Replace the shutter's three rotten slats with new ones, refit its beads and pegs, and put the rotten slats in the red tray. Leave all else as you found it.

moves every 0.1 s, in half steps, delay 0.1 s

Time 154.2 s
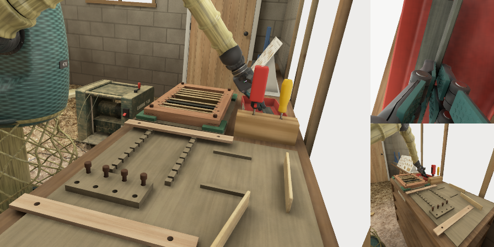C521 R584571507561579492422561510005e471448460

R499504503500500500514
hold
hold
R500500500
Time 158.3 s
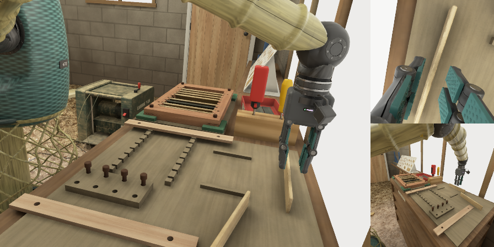C521 R567561377500600500405500530030e453466370

R502530514
R503538512
R500534504
R498520501
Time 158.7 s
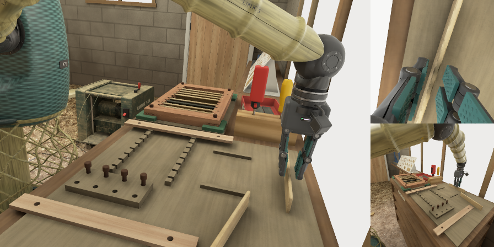C521 R568567379500600500405500530022e455468371

R498506501499500498500
hold
hold
hold
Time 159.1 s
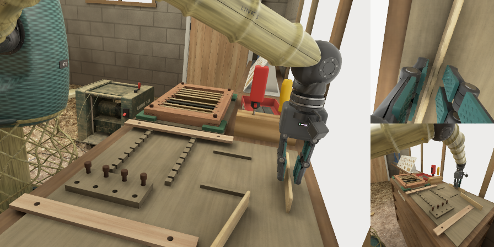C521 R567569379501600499405501530022e455469371

R500498500500500500478
hold
hold
hold
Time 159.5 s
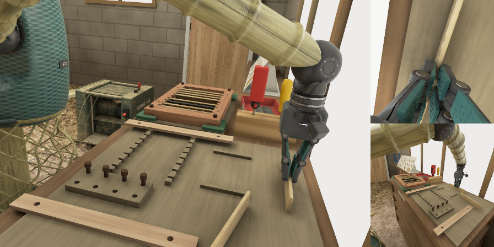C521 R568569379501600499405501530005e455469371

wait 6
R499498503
hold
hold
hold
R501474502
R498448505500502500500
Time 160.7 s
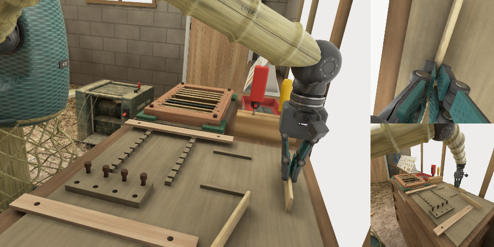C521 R567569379500600499405501530005e455468371

R482428523506514499500
R463424546514528498500e452454475
R442438571523544499500
R427460588532558499500
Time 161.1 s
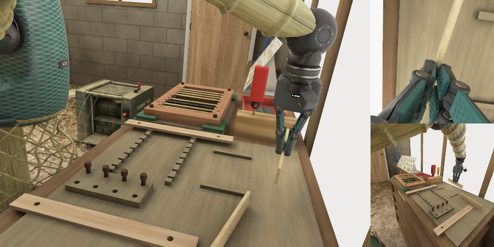C521 R562554386503600506410500544005e449460369

R421478600539568505500
R418486603543572509500
R420494602546572515500e433492451
R422496602549572518500
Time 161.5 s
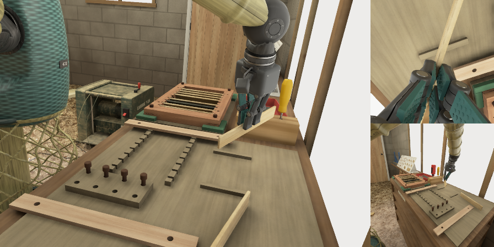C521 R545550407509595531443480579005e434452360

R425498604550570524500
R428498610550564529500
R432498615546556530500
R437498615543548529500
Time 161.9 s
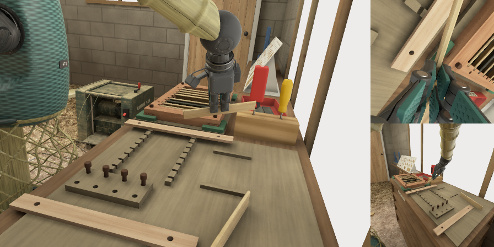C521 R529549429515581556492444583005e422451352

R442498617532534523500
R444498618520520515500e509492511
R448498621509510507500
R451498624
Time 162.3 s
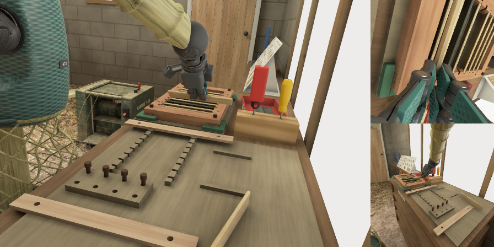C521 R516549454518572567519430569005e421450352

R456502624
R458506625
R461512622
R464518612
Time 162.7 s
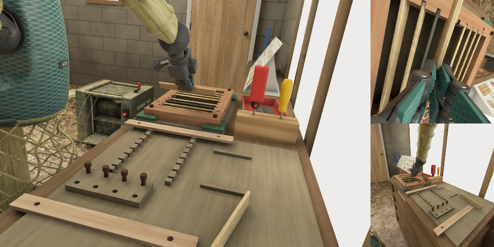C521 R507550481519571568519430569005e429441365

R475530592
R484536568
R493526538
R497510512
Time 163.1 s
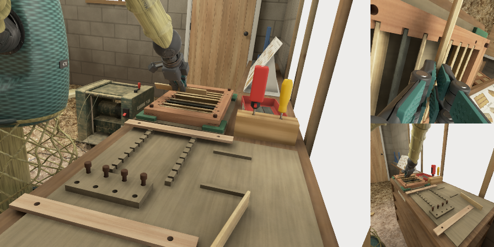C521 R502556498518571568519430569005e441439379

hold
hold
hold
R501500502
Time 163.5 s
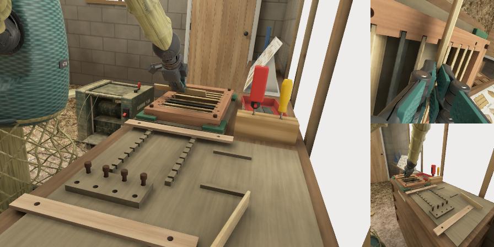C521 R502556499518571568519430568005e442440380

R501500502
hold
hold
R535506496501498502500
R567514493502496504500
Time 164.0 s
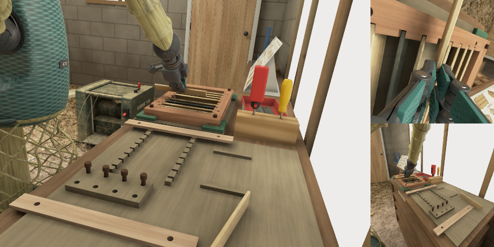C521 R503557499518571568519430568005e443440380

R569522498502496504500
R549522507501498502500
R524514511
R507510512
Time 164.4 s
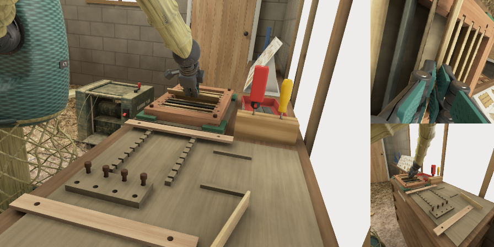C521 R515561499515571569519430568005e450448380

R502508510
R501508506
R503504503
R507502501
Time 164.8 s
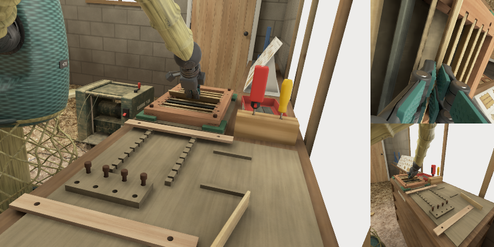C521 R516563501515571569519430568005e452449382

R505502502499502498500
R502504506498504496500
R503506507498506494500
R503506507
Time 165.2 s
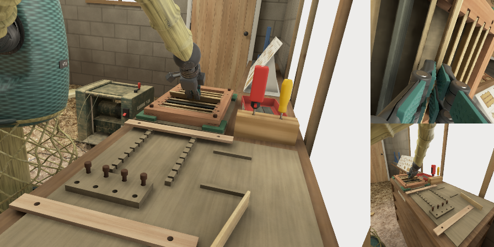C521 R517563502517571568519430569005e453449383

R504508509498502496500
R504508509
R503506507
hold
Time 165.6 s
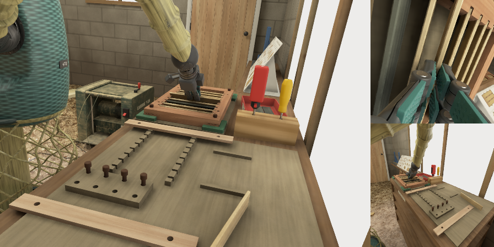C521 R517565503520571567519430569005e454448386

hold
hold
R504508509
R506518519
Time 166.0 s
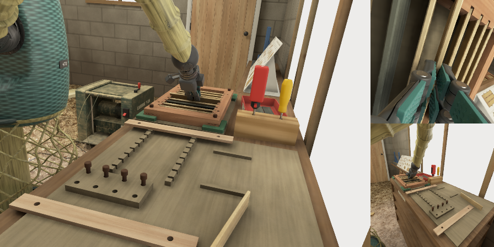C521 R517565504520571567519430569005e454448387

R508524523
R507520521
R503512512
hold
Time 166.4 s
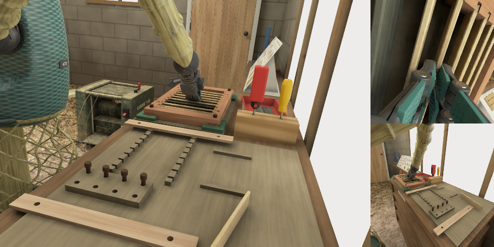C521 R518569508520571567519430569005e458451390

hold
R502502504500500500510
R501500502500500500505
hold
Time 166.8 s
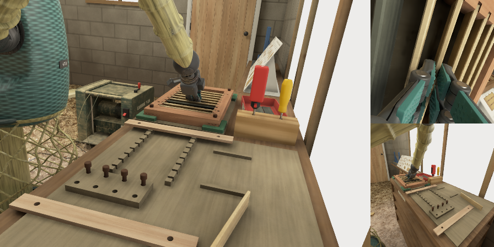C521 R518569508520571568519430568011e459451390

hold
hold
R495488489
R491474475
R490466467
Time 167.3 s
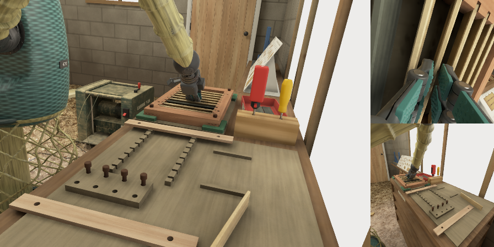C521 R518569507519571567519430569011e458451390

R489466465
R490466456
R486468443
R482478429501498502500
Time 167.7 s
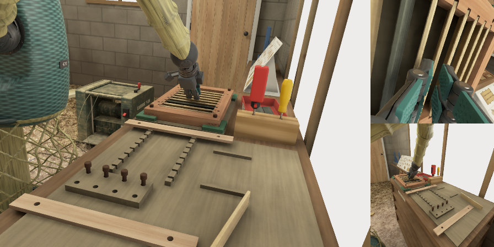C521 R516562499520571567519430569011e450446383

R481494427e453514433
R487510445e469520448
R492518466e487518471
R496514486e497510488
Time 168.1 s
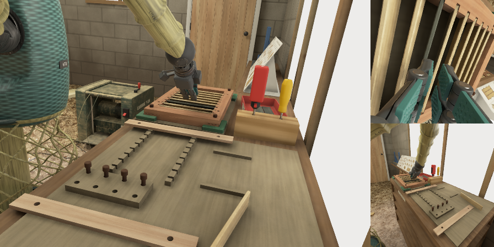C521 R512559485519571568519429568011e441448370

Re501504497
hold
hold
R502510510
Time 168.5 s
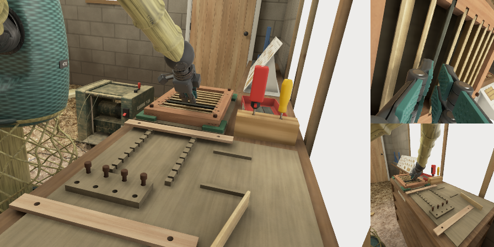C521 R512561483519571568519430568011e440449368

R505520522
R507526525
R507524525
R504520520
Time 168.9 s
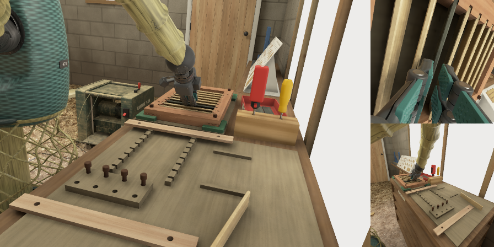C521 R513565486518571568519430569011e444451371

R505514515
R504512514
R503512512
R501508508
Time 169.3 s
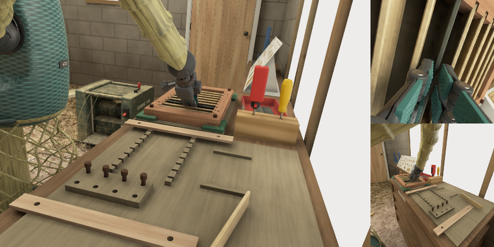C521 R514568490518571568519430568011e448453374

hold
R500502500
R500502500500500500489
hold
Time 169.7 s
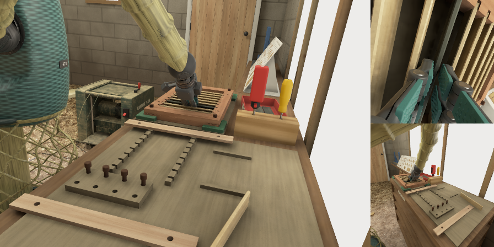C521 R514569491518571568519430569010e449453375

hold
hold
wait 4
R499498498
hold
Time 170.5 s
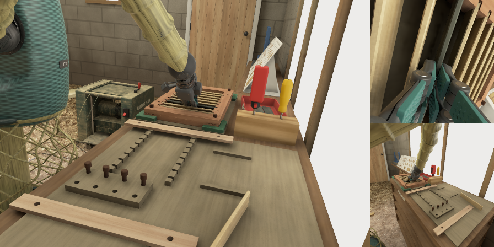C521 R514570491518571568519430569005e449454375

hold
hold
R494484485
R490466467
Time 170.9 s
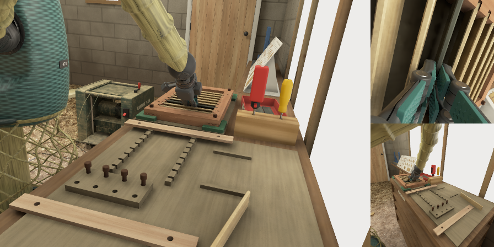C521 R514569491518571568519430568005e449454374

R489456459
R490454463499498498500
R497436473493494490500
R507412482485488480500
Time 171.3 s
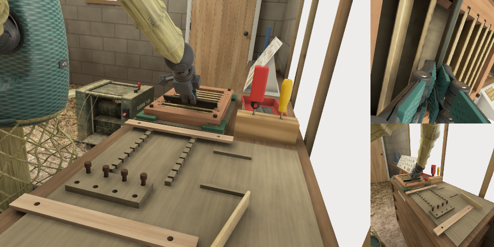C521 R512561483519571568518430569005e440449368

R533396495476480469500
R562402508466472458500
R594438525460466452500
R614474537455464452500
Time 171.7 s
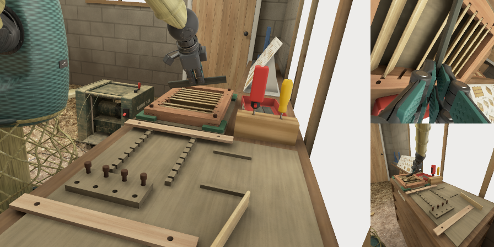C521 R519541481526576559493441580005e432431377

R621498543451462452500
R620506546447458453500
R616508546442458458500
R618512545439456459500
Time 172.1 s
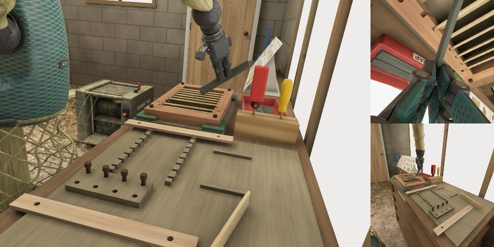C521 R544538489539583540452481586005e442422406

R618512547438456464500
R620514546436456469500e552528659
R615532544436458473500e556550648
R607556541438460477500e557566645
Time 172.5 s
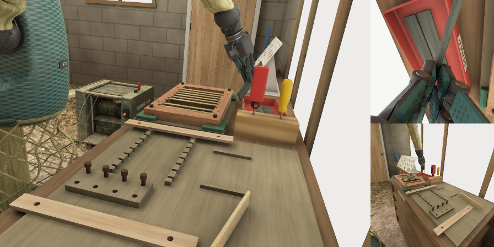C521 R570541498551584517428531562005e454424439

R582580534443464484500e549572638
R557598525449468487500
R531598515464478492500
R514586507478488494500
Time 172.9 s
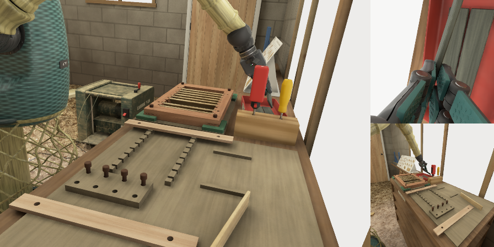C521 R588556505559581497421558521005e465440466

R503554503488494497500
hold
R496504502
R497502499
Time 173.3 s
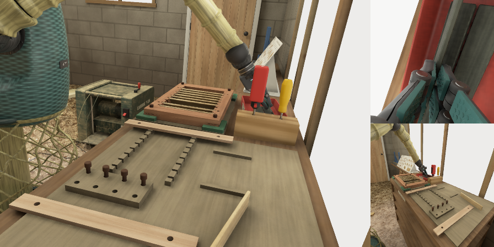C521 R590568506561578492422562510005e467447478

hold
hold
R500508500
R500516500
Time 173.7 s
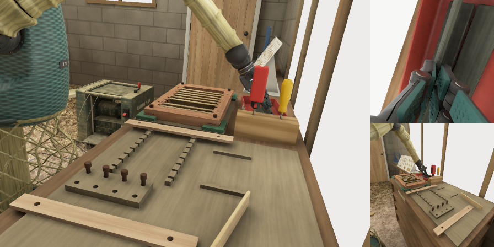C521 R590568506561579492422562510005e467447478

R500514500
R498504501500500500514
hold
hold
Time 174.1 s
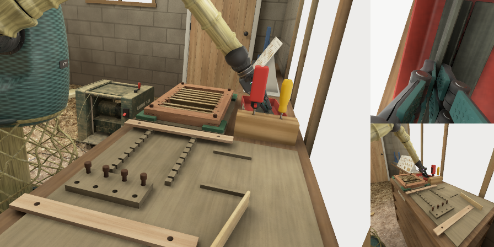C521 R590571506561579492422562510009e468449479

hold
hold
hold
R487480501
R473460503500500500510
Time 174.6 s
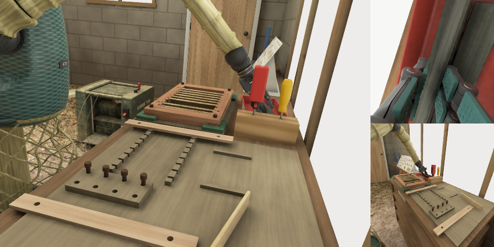C521 R590571506561579492422562510020e468448479

R444444507501500502500
R416442508502502506500e445422493
R400444491503504507500e437414481
R395450469504504509500e435414465
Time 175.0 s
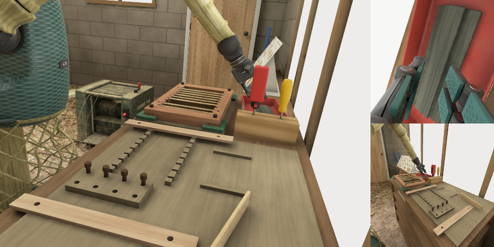C521 R578560507560580492421561511030e459436479

R396460447505504511500e440422448
R402470429505506511500e448432431
R409482415506506513500e456442414
R416490408506506513500e465454404
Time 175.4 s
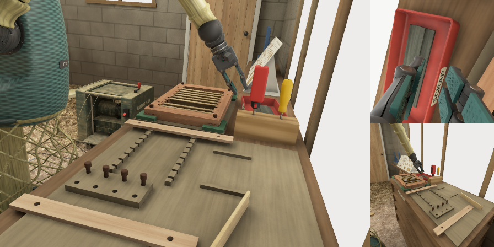C521 R556551496555583493418555516030e445418471

R424496400506508515500e471464393
R428500394505508515500e476472384
R432506390505508515500e478480374
R439508389506508515500
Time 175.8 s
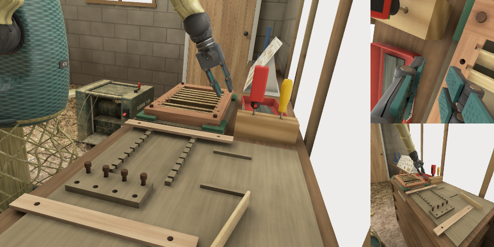C521 R539550475547588494415547522030e437409451

R446508386505508515500
R451506382505508515500
R457506381505508515500
R463508379505508515500
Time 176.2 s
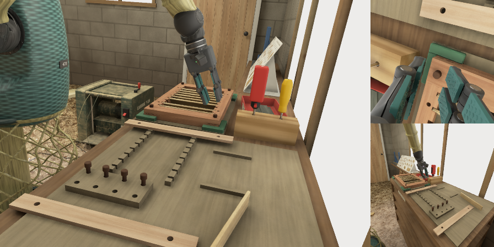C521 R527551451537593495412537529030e431408423

R471508378505508515500e466534362
R477506377505508515500e464540367
R483506376504508514500e464542383
R490504376502510514500e469542398
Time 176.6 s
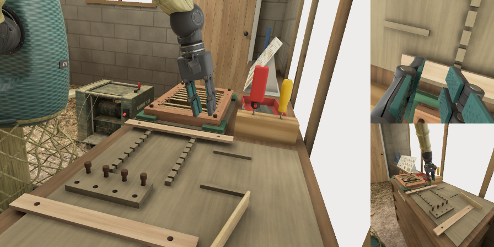C521 R521552424527596497410526535030e424415393

R494504376502510514500e472544410
R500504376501508513500e476546421
R507506375501508513500
R511506375501508513500
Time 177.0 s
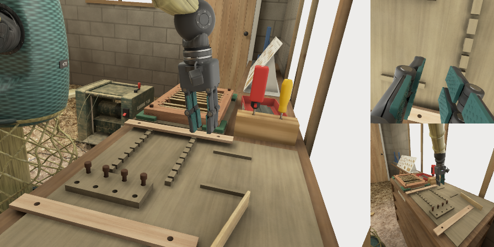C521 R520554394516599498411515542030e416427368

R514506376501508513500
R514506376500506511500e499548452
R515506378500506511500e503550457
R515508378500506511500e509548466
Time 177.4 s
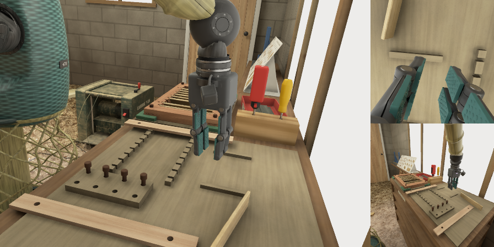C521 R522555370508600499412507546030e415435360

R516512382500506509500e514546472
R515514389499506507500e516544478
R512520407e516540482
R509524431e513534485
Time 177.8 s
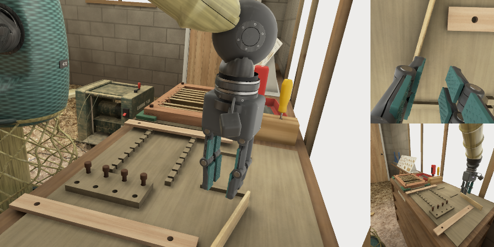C521 R525557344500600501414500550030e418446352

R506516465
R502504490
hold
hold
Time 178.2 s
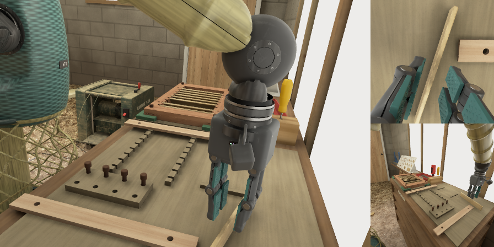C521 R527561334500600500414500551030e420451350

hold
hold
R501514508500500500492
R504528514
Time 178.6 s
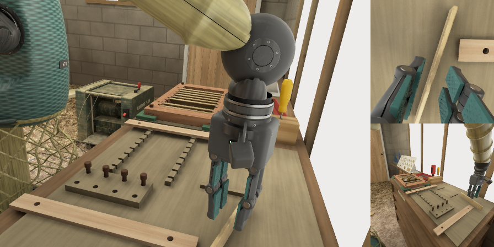C521 R527561335500600500414500551030e420451350

R503536512
R500534504
R498520501499502498500
hold
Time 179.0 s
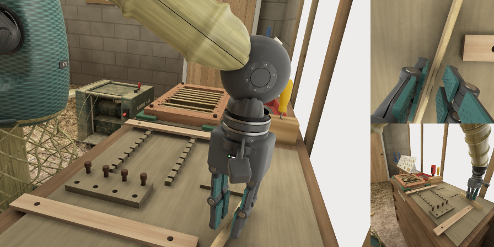C521 R527568336500600500414500551022e422453351

hold
hold
R500498500500500500478
hold
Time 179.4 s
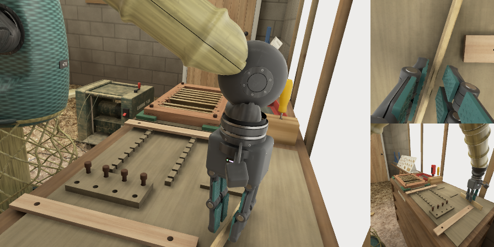C521 R527569336500600500414501551022e422453351

R501498502
hold
hold
hold
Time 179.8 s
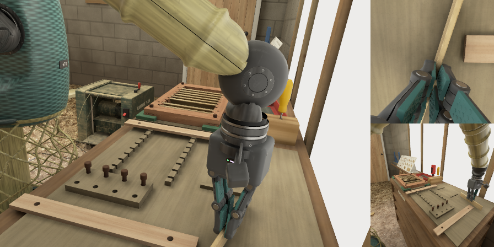C521 R527569336500600500414501551005e422453351

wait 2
R499474503
R499450507
R492438536502504499500
R485446570506512499500e474462509
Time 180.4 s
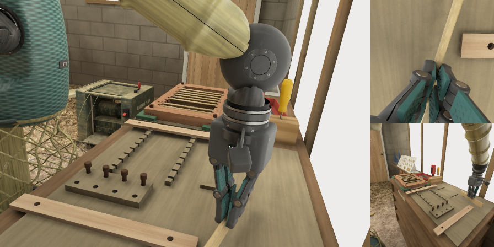C521 R527562338501600500414501552005e421451351

R481458598511518500500e472462510
R478472614514524498500e474464511
R476484621519528498500
R475488622522530499500
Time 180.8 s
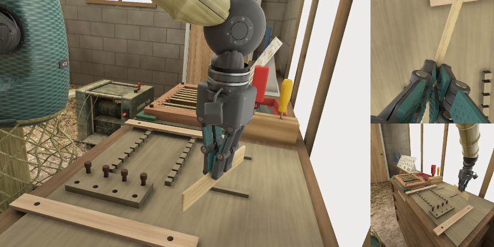C521 R523555359503600508423498564005e415442354

R473492623522532501500
R475494624522534501500
R475494624525534502500e487484506
R475492622526534504500e487490501
